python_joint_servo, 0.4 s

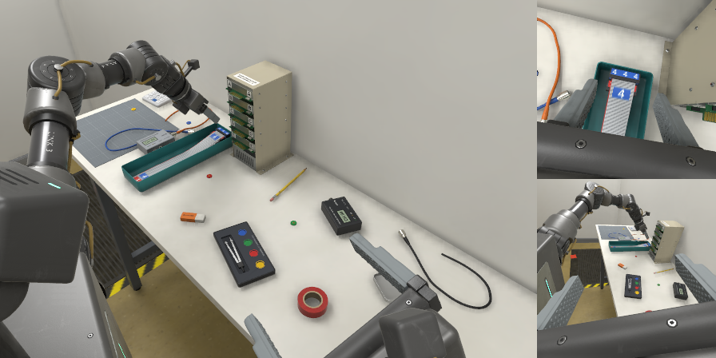R joints 93 38 -21 139 -58 18 -65, 313 -61 435, 5 98 -20, 94 2 35, 110. L joints -28 110 8 65 -38 21 -76, 526 790 117, 58 14 -81, 23 -97 0, 67. Torso joints 584. Base. Camera 175 -240 748, 36 68 -64, 88 -48 -1
right.servo_j([1.624, 0.668, -0.375, 2.419, -1.017, 0.307, -1.132])
right.gripper.move(0.110)
left.servo_j([-0.496, 1.922, 0.133, 1.137, -0.658, 0.370, -1.329])
left.gripper.move(0.067)
torso.move(0.584)
base.move(0.000, 0.000, 0.000)

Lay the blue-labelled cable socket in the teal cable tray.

right.servo_j([1.626, 0.666, -0.377, 2.418, -1.019, 0.305, -1.132])
left.servo_j([-0.179, 1.917, 0.005, 1.224, -0.844, 0.346, -1.394])
